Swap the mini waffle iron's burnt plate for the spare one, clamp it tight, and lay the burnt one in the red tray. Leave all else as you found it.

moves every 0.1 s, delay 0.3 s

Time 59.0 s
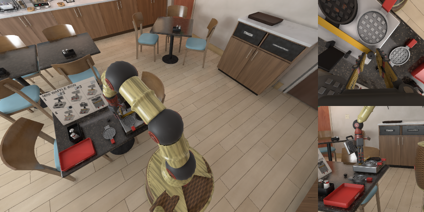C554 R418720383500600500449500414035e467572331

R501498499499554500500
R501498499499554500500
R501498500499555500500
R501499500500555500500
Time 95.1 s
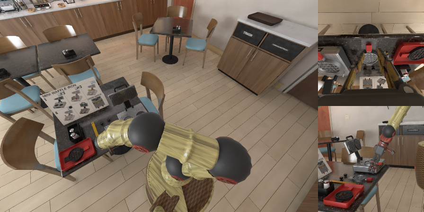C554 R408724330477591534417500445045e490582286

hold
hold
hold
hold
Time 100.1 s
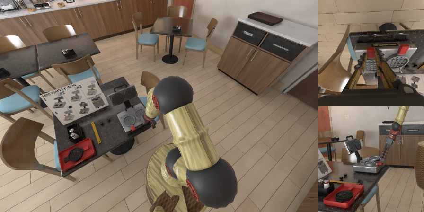C554 R471720372477591534417500444025e508565304

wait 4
R501498500
hold
R500499500
R500500500
R501501500
R501502500
R501503499
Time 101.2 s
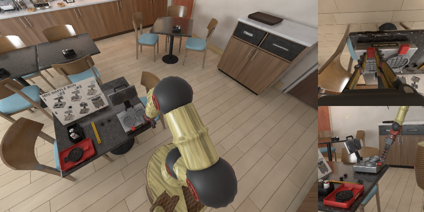C554 R470721373477591534417500444025e508566304

R501503499
R501501500
hold
hold
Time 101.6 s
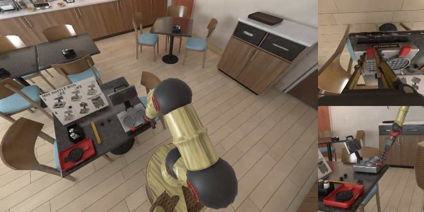C554 R470723373477591534417500444025e508568304

R500498499500501500500
hold
hold
hold
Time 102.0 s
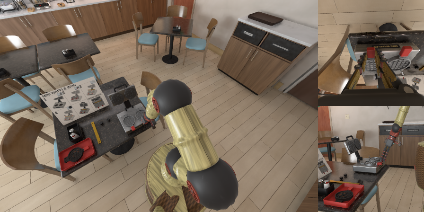C554 R470724373477591534417500444025e508568304

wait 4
R501499499
hold
hold
R500499500500500500517
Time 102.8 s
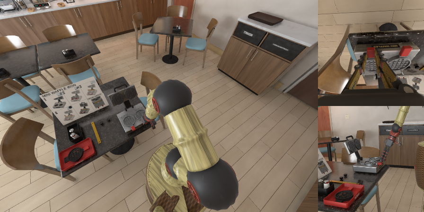C554 R470724373477591534417500444025e508569304

hold
hold
R501499499
R501499499
hold
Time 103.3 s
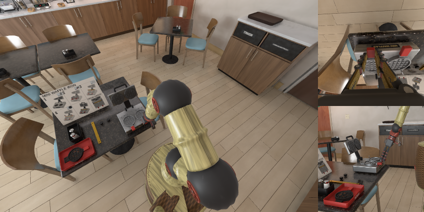C554 R470724373477591534417500444026e508569304

hold
hold
hold
hold
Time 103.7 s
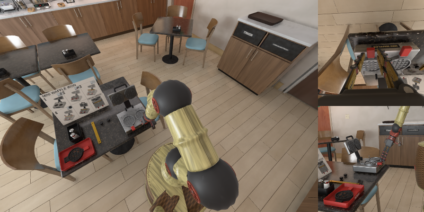C554 R470724373477591534417500444042e508569304

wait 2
R501498499
R501495498
R502491497500500499500
R505482493498500498500
R507474490495500497496
R503477491494500497500
R498485494495500497500
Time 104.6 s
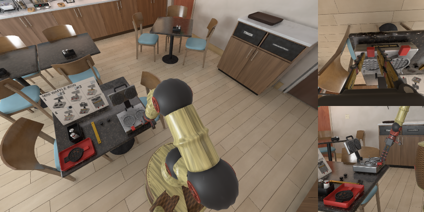C554 R471721372478592534417501444042e508567304

R496489495495500497500
R496489494495500497500
R495492495496500497500
R493496497497500499500
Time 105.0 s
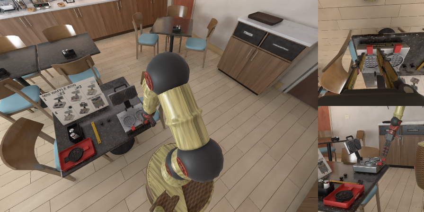C554 R471712368482595527417500444038e504552310

R492499497
R492499497499500500500
R492498498
R492499499499500499500
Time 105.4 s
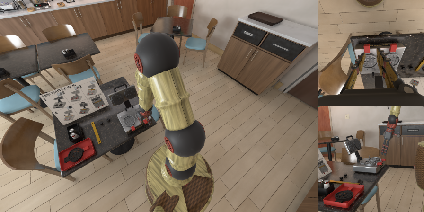C554 R468710366485597522417500444038e497545318

R492499499
R491500499
R492499498499500500500
R492497498
